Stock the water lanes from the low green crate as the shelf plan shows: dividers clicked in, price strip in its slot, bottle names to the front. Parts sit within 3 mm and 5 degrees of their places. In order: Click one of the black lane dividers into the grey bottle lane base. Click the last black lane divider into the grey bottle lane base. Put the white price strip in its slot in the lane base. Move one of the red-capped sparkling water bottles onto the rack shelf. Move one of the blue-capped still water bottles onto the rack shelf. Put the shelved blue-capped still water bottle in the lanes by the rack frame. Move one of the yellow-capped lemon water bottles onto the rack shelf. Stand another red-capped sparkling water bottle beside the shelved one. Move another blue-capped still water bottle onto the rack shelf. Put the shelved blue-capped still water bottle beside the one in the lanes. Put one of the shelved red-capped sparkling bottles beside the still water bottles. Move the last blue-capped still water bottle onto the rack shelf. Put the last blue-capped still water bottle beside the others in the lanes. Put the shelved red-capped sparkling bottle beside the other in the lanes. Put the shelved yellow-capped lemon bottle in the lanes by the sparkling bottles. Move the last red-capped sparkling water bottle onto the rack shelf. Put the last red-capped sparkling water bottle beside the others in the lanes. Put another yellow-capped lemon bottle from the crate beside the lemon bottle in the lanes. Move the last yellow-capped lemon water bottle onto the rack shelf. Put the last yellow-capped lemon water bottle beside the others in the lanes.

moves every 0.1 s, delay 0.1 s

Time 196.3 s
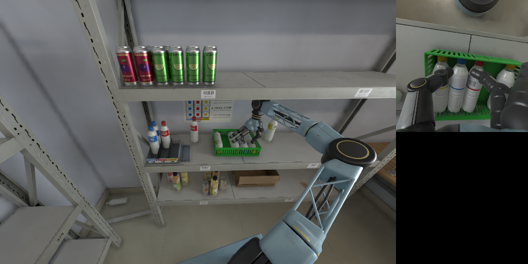C534 R589647439490599491401489490037t500468676i530625657m500529678r470625657e634589336 E485534

hold
R499513497500500501500
R497527494500499503500e509515497
R498531495e510520497
R498525497500500502500
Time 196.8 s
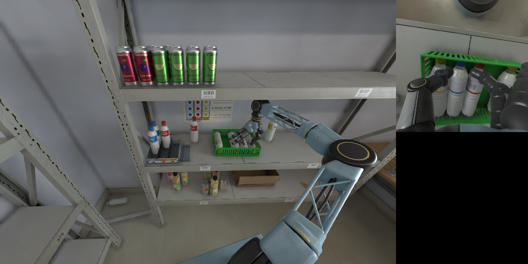C534 R589652438489599491401488490037t500468676i530625657m500529678r470625657e636591335 E485534

R497520498
R498518499
R498517500
R498516500
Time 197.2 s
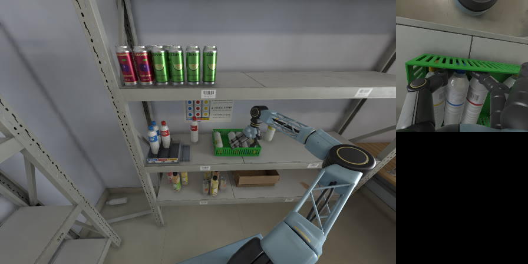C534 R588661437487599491401486490037t500468676i530625657m500529678r470625657e638596335 E485534

R498510500e502508501
hold
R500500500
Rt500501500m500498500
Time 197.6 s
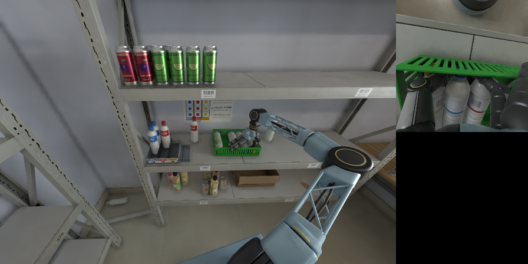C534 R587666437487599491401486490037t500469676i530625657m500529678r470625657e638599335 E485534

Rt500505500m500494500
Rt500508500m500491500
Rt500511500m500489500
Rt500499500m500495500
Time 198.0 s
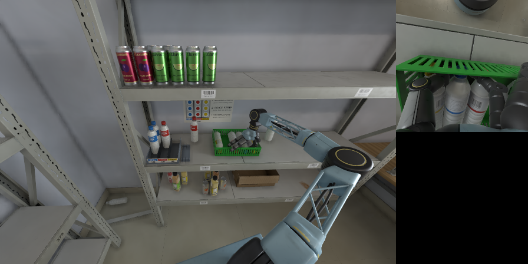C534 R587666437487599491401486490027t500473676i530625657m500523678r470625657e638599335 E485534

Rt500505498i500499501m500491497
Rt500516493i500496504m500474488r500496503
Rt500528488i500493506m500460478r500493506
R500497500t500531486i500491507m500456475r500492507
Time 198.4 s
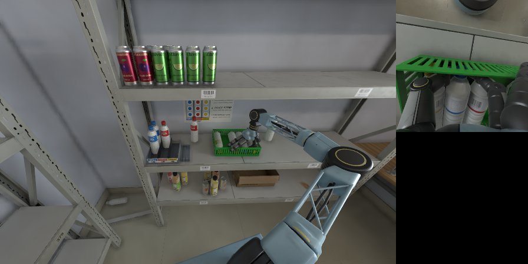C534 R587666437487599491401486490024t500474675i530623659m500521678r470623659e638599335 E485534

R500486499501501501500i500490508r500492506
R500473499501502503500i500493505r500492506
R503469498502503508500i500497502r500492506e508498487
R505472499503505514500i500498501r500492505
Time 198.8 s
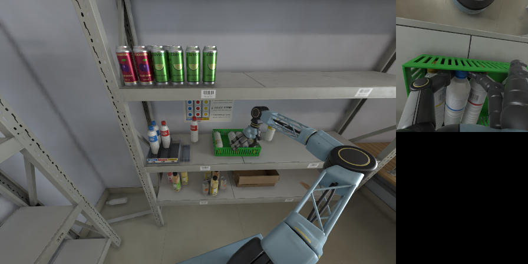C534 R587661437485599492402485491023t500475675i530611668m500521677r470614666e638597334 E485534

R506479499503507518500i500497502r500492505
R504481499503508518500i500495503r500496503
R502483499502509518500i500495503r500495503
R503483499501510517500e515523483
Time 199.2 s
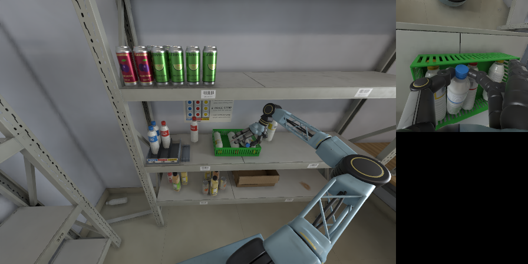C534 R589652436464593498407464499022t500475675i530607671m500521677r470606671e644601327 E485534

R503484500501511517500i500497501r500501499
R502485502500512516500
R502485504498512516500i500497501
R502485507495512515500i500495502
